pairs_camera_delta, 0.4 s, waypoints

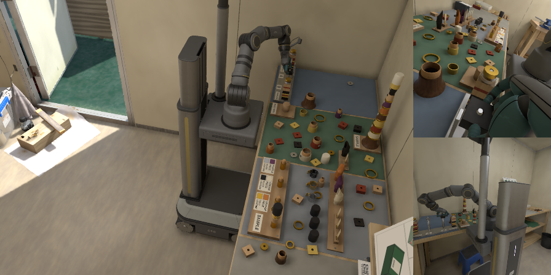R 449 -356 2071, 37 74 56, -39 67 -63, 20, tips 13 17 91, 14 61 91, 5 38 52. Base. Camera 1318, 1 -71 -70

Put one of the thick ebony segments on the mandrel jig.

position x=+0 y=+30 z=+29 rotation rx=-0.1 ry=+0.2 rz=+0.5 grip=-15 thumb thumb_x=+0 thumb_y=+7 thumb_z=-2 index index_x=+1 index_y=-8 index_z=-2 middle middle_x=+0 middle_y=+0 middle_z=+1 | base forward=+0 left=+0 turn_left=+0.0
